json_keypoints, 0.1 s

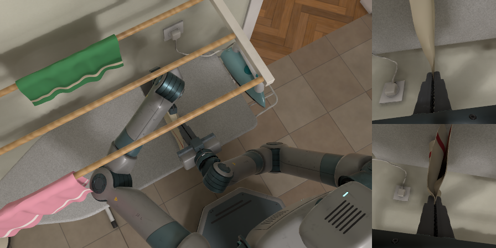R 524 113 1098, 87 1 -50, -2 100 0, 2. L 721 118 1101, 55 1 -84, -2 100 0, 3. Camera 216 263 2295, 24 -13 -96, -48 -88 0
{"right": {"points": [419.9, 111.7, 1157.8, 524.0, 102.0, 1098.0, 523.7, 124.4, 1097.9]}, "left": {"points": [655.9, 117.0, 1201.3, 721.2, 129.9, 1100.8, 721.6, 107.0, 1100.8]}}

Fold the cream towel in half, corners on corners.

{"right": {"points": [420.1, 111.2, 1157.7, 524.2, 102.6, 1097.9, 523.9, 122.6, 1097.9]}, "left": {"points": [655.8, 117.0, 1201.1, 721.1, 130.9, 1100.6, 721.7, 106.4, 1100.6]}}
